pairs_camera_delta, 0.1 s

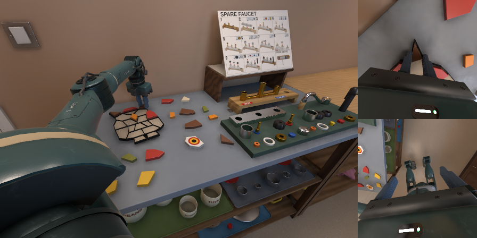R 259 8 134, 0 82 57, 71 40 -58, 110. L -174 -70 814, 7 76 65, 89 25 -38, 27. Base. Head 45 34. Camera 434, 0 -82 -57

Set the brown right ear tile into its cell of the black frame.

R: position x=+0 y=+0 z=+0 | L: position x=+0 y=+1 z=+1 rotation rx=+0.0 ry=+0.0 rz=+0.1 grip=+15 | base forward=+0 left=+0 turn_left=+0.0
